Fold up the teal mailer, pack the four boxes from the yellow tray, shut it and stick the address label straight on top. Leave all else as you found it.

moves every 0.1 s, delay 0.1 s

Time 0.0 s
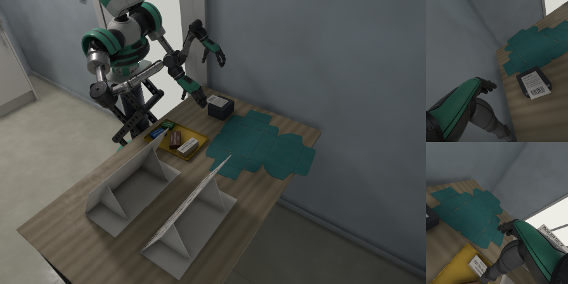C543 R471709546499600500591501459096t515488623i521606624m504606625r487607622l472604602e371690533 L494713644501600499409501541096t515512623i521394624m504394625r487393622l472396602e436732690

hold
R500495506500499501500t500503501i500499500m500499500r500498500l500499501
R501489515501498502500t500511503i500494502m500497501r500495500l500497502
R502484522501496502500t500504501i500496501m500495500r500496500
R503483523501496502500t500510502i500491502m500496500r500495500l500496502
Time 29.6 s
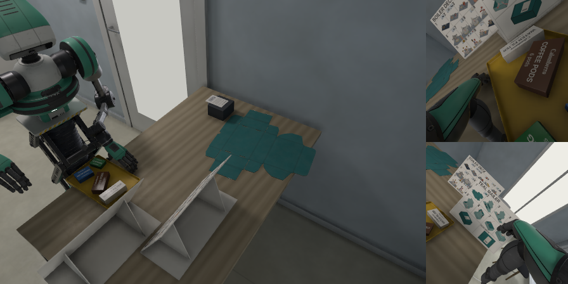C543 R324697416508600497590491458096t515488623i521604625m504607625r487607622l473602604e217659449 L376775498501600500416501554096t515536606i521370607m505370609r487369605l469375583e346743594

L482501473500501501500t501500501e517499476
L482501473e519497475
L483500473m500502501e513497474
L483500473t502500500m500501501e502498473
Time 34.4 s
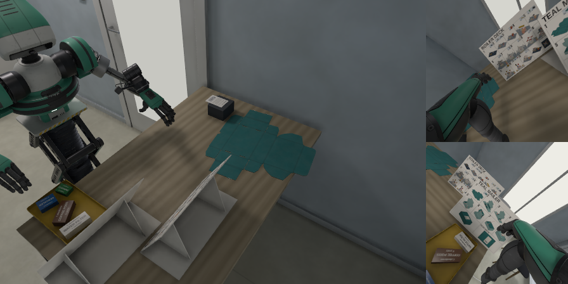C543 R324697416508600497590491458096t515488623i521604625m504607625r487607622l473602604e217659449 L429707510500600500418500558096t515536607i521370607m504369608r487369605l469375583e396714588

R500502500 L500502500
R500508500e500505500 L500508500e501507499
R500516500e501511501 L500516500e502517497
R501524500e501516501 L500524500501500500500e502527496
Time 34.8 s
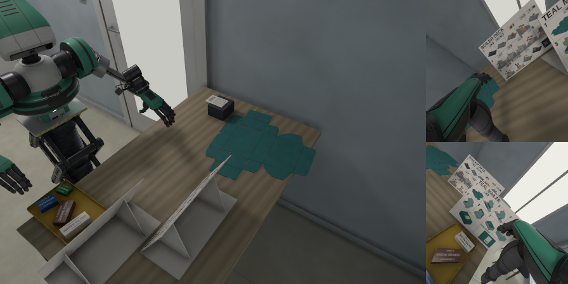C543 R324702416508600497590492458096t515488623i521604625m504607625r487607622l473602604e217661450 L429712510500600500418500558096t515536607i521370607m504369608r487369605l469375583e396717588

R502527499e501515502 L501528499e501529496
R501527499e501515502 L501527499e501528497
R500525500500500501500e501515502 L500525500500500501500e502527497
R499522500e501516502 L500521500e503526496
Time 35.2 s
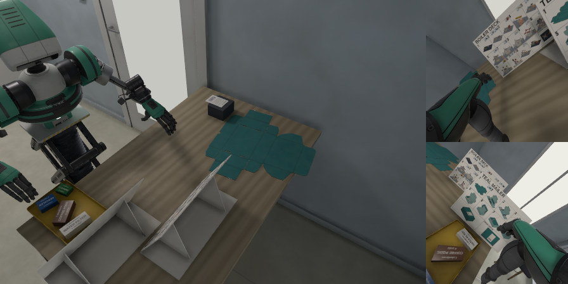C543 R324712416507600497591492458096t515488623i521604625m504607625r487607622l473602604e217667450 L429722509499600501418499558096t515536607i521370607m504369608r487369605l469375583e396729587

R500520500e501516503 L500520500e504525496
R500521500e500516504 L500521500e503526496
R500521501e500516504 L500522500e503527496
R499521501e500516504 L500521500e503526496
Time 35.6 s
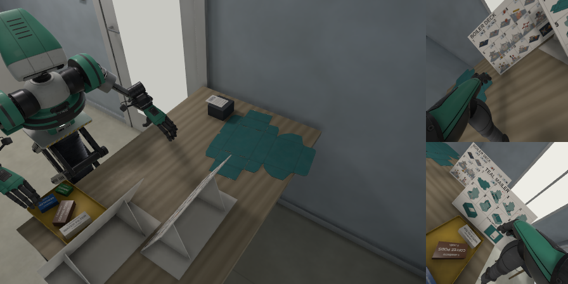C543 R324722416507600497591492458096t515488623i521604625m504607625r487607622l473602604e218674452 L429732509499600500418499558096t515536607i521370607m504369608r487369605l469375583e397740585

R499518500e500516505 L499518501e504525495
R499513500500500499500e500517505 L499512501500500499500e507523493
R499505501e499513504 L499504501e506515493
hold
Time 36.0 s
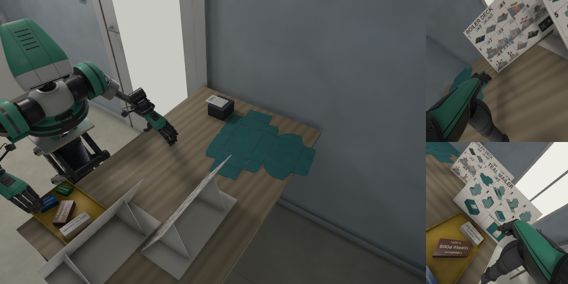C543 R324727416508600497590492458096t515488623i521604625m504607625r487607622l473602604e218680454 L429737510500600501418500558096t515536607i521370607m504369608r487369605l469375583e400749582

hold
hold
hold
R501501500
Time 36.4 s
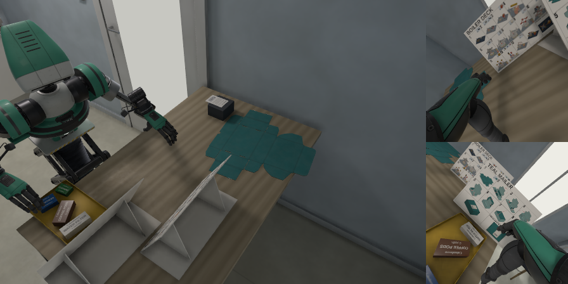C543 R324726416508600497590491458096t515488623i521604625m504607625r487607622l473602604e217680454 L429736510500600500418500558096t515536607i521370607m504369608r487369605l469375583e400749582

Lt512493505i501498499m500499500
L500500500t542468510i502494496m500494500r500498499
Lt563435501i504490493m500488500r498496499l498500501
Lt554407479i504492494m500483496r496490496l494501501
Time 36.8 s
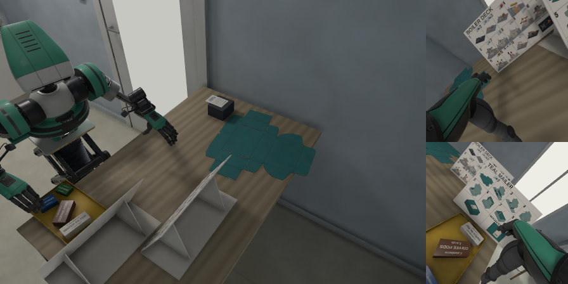C543 R324726416508600497590492458096t515488623i521604625m504607625r487607622l473602604e217680454 L429736510500600500418500558096t570492614i524362602m504359608r486365603l468375583e400749582

Lt514399462i503493494m500487496r496491496l492502502
Lt480422463m501494498
Lt473458481r499498499l497502501
L500500500t482486496i501499499m500498498r499498498
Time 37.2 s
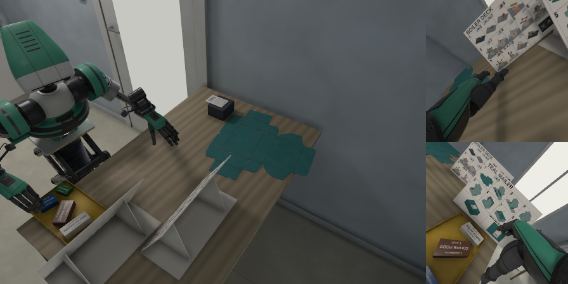C543 R324726416508600497590492458096t515488623i521604625m504607625r487607622l473602604e217680454 L429736510500600500418500558031t564399574i526357597m505349604r483357599l462380589e400749582

Lt489495501r499498498l499501500
Lt493497500l498496495e506493510
Lt496498499m500499499r500499499e513482522
R500499500499500500500 Ll499496495e516474529
